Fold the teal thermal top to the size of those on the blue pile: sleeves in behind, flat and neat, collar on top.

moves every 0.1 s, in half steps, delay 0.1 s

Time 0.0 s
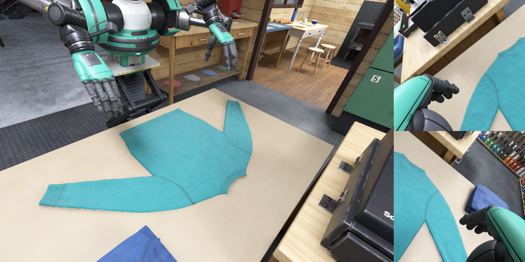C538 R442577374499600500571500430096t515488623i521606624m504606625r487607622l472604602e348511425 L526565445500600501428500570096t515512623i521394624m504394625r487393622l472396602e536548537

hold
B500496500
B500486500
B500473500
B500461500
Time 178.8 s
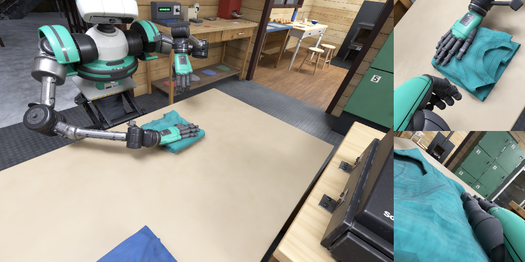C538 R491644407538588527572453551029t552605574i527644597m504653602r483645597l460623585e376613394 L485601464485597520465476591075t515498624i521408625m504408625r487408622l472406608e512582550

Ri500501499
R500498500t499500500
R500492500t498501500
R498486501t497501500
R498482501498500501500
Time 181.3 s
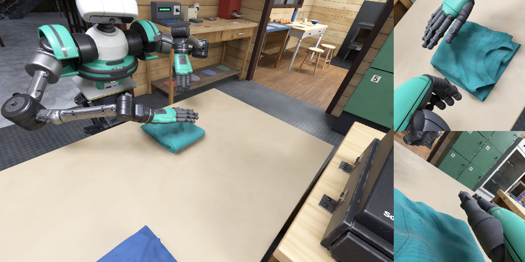C538 R485622405532593519584463540030t555604574i527645595m504653602r482645598l460623585e369600387 L485601464485597520465476591075t515498624i521408625m504408625r487408622l472406608e512582550

R458470490498518511500
R453470490498518511500
R449470489498518511500
R446470488496518512500
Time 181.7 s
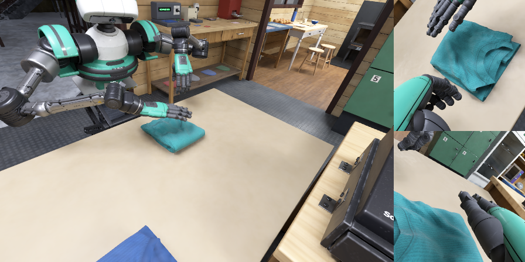C538 R477617403527595513591470529030t555604574i527645595m504653602r482645598l460623585e361594385 L485601464485597520465476591075t515498624i521408625m504408625r487408622l472406608e512582550

R444472487496518512500
R443472490498518511500
R443474490498520511500
R445476491497520514500
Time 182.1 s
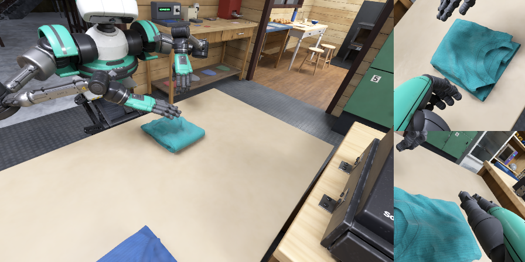C538 R465611401521597508596478518030t555604574i527645595m504653602r482645598l460623585e351589384 L485601464485597520465476591075t515498624i521408625m504408625r487408622l472406608e512582550

R447480490497518514500
R450480491498516511500
R453482494498516511500
R458484497498516511500
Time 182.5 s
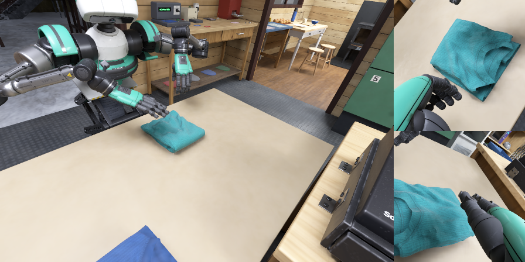C538 R454606399513599504599487505030t555604574i527645595m504653602r482645598l460623585e343584385 L485601464485597520465476591075t515498624i521408625m504408625r487408622l472406608e512582550

R463488497497516510500
R467490498497516510500
R471494498497514510500
R478494500499512509500
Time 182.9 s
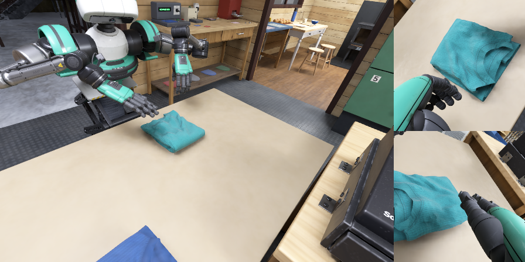C538 R446603398506600501600494493030t555604574i527645595m504653602r482645598l460623585e338580386 L485601464485597520465476591075t515498624i521408625m504408625r487408622l472406608e512582550

R483496500498510507500
R485498501498510507500
R490498502500508504500
hold
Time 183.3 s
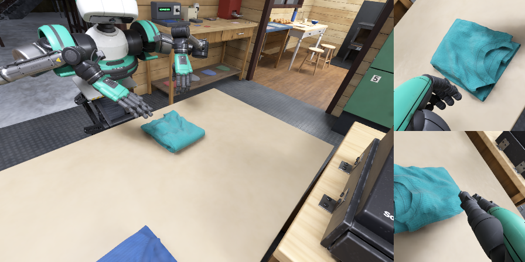C538 R441603398501600500599499485030t555604574i527645595m504653602r482645598l460623585e337579386 L485601464485597520465476591075t515498624i521408625m504408625r487408622l472406608e512582550

hold
Ri500498502
Rt504497502i500496505m500499501
Rt520478513i498488512m500492507r501498503l500500501
R498500501t521449532i496479519m500479516r502488511l502498503
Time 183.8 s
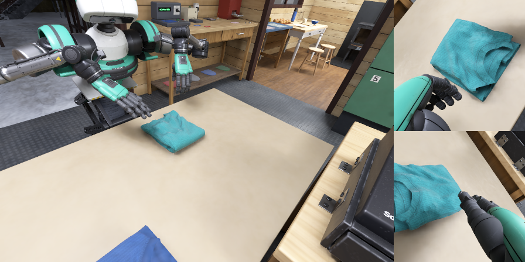C538 R441603398500600500599500483030t557602575i527643598m504653602r482645598l460623585e337579386 L485601464485597520465476591075t515498624i521408625m504408625r487408622l472406608e512582550

Rt497422544i495472521m500468518r504478517l506491511
Rt453408539i496473517m499468515r504469519l510484515
Rt441428521m499476509r503480511l509487512
Ri499490504m500484504r502484507l505493506
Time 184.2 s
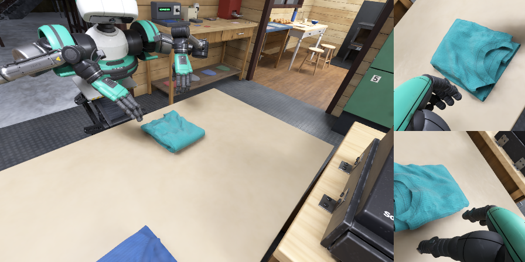C538 R441603398500600500599500484084t549516625i521612622m504618623r486618617l468612597e337579387 L485601464485597520465476591075t515498624i521408625m504408625r487408622l472406608e512582550

Rt480482497r501492503l503495503
Rt492494498
hold
L501498502t500501500i500499500m500499500r500499500l500499500
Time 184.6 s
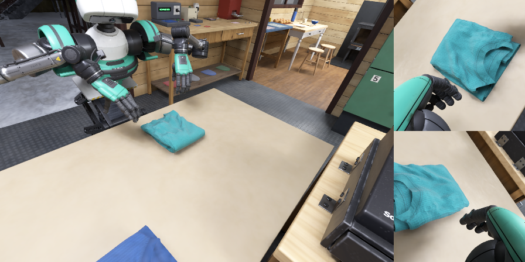C538 R441603398500600500599500484096t516488623i521606624m504606625r487608621l472602603e337579387 L485601464485597520465476591075t515498624i521408625m504408625r487408622l472406608e512582550

R499494498 L505494502497500499500t500507500i500493500m500493500r500493500l500495498
R496488495 L512488504495502498500t500512500i500488500m500488500r500488500l500492496
R493482494 L519484506494504496500t501512499i500488499m500487500r500491500l500490495
R492478495 L524480506492504495500r500493500
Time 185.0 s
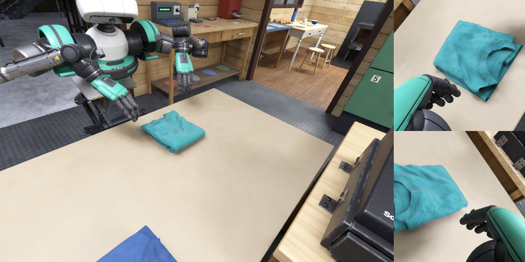C538 R440601397500600500599500484096t515488623i521606624m504606625r487607621l473601604e337579387 L486599465486597518466478591093t515507624i521398625m504400625r487399622l472402606e511581551

R493474492 L526478507491504493500r500496500
R493472492 L527476509491504493500
R490472491 L529474508491504493500
R490472491 L531474508489506493500
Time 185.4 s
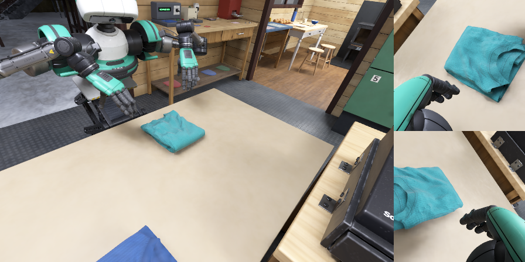C538 R439596396501600500599500483096t515488623i521606624m504606625r487607621l473601604e336577387 L492595466491599512468485594096t515512623i521396625m504394625r487393622l472396602e510580556

R490472491 L529474508489506493500
R491472493e498488501 L529474508491504493500
R491476493e498488501 L527476509491504493500
R493476492e500490500 L524478508492504495500e489484528
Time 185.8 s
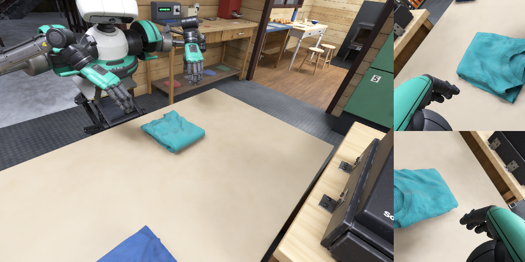C538 R437590394501600500599499484096t515488623i521606624m504606625r487607621l473601604e336576387 L498590467496600506471494595096t515512623i521396625m504394625r487393622l472396602e508578562

R493480494 L522482507492504495500e490488523
R495482493 L519484504494502496500e493492515
R497490497 L511492502497502497500
R499494498498500501500
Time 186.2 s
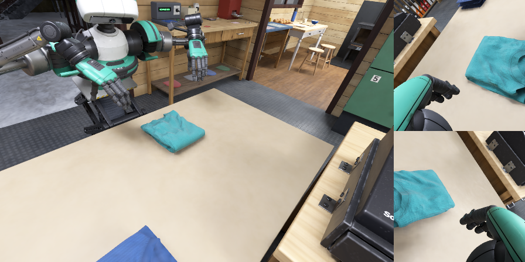C538 R436587393501600500599500483096t515488623i521606624m504606625r487607621l473601604e336574387 L503586468500600501473499596096t515512623i521396625m504394625r487393622l472396602e506576566

hold
hold
hold
hold
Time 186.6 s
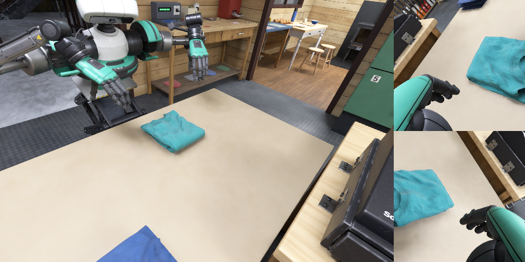C538 R436586392500600500599500483096t515488623i521606624m504606625r487607621l473601604e336574387 L503586468500600500473500596096t515512623i521396625m504394625r487393622l472396602e506575567

hold
hold
hold
hold
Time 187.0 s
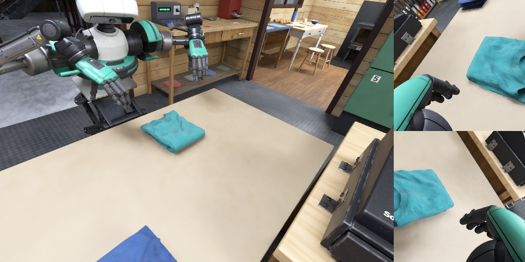C538 R436586392500600500599500483096t515488623i521606624m504606625r487607621l473601604e336574387 L503586468500600500473500596096t515512623i521396625m504394625r487393622l472396602e506575567

hold
hold
hold
hold
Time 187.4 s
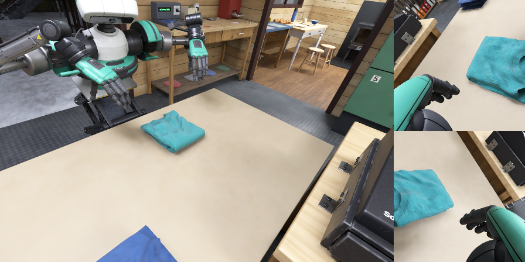C538 R436586392500600500599500483096t515488623i521606624m504606625r487607621l473601604e336574387 L503586468500600500473500596096t515512623i521396625m504394625r487393622l472396602e506575567

done
